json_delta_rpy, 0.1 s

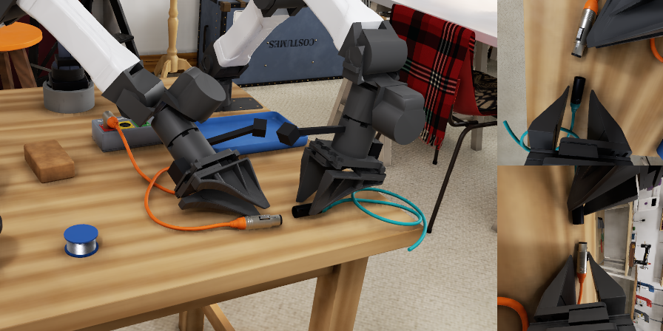R 509 200 21, 78 34 -53, 49 18 85, 27. L 516 280 22, 1 -20 -98, -100 -4 0, 37. Camera 1212 -160 484, -81 39 -45, 39 92 9

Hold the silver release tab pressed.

{"right": {"position": {"x": -6.7, "y": 0.4, "z": 4.1}, "rotation": {"roll": -0.1, "pitch": 0.1, "yaw": 0.2}, "grip": 0.45}, "left": {"position": {"x": -0.4, "y": -0.1, "z": 14.6}, "grip": 0.65}}
